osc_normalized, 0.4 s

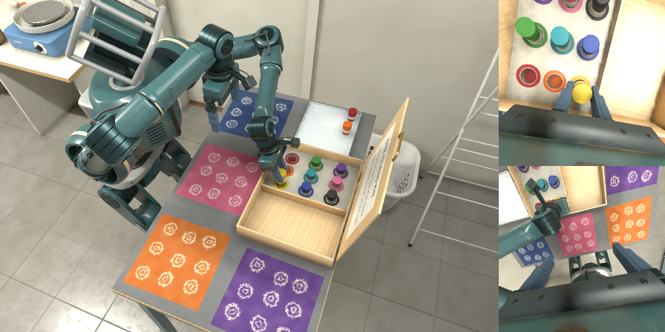R 352 -23 405, 0 0 -100, 0 -100 0, 110. L 482 62 80, 33 -1 -94, 0 -100 0, 32. Base. Camera 710 -641 1091, -27 55 -79, 92 38 -5

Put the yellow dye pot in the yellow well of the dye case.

[0.000, 0.000, 0.000, 0.000, 0.000, 0.000, -1.00, 0.004, 0.004, -0.052, 0.000, 0.000, 0.000, 0.57, 0.000, 0.000, 0.000]
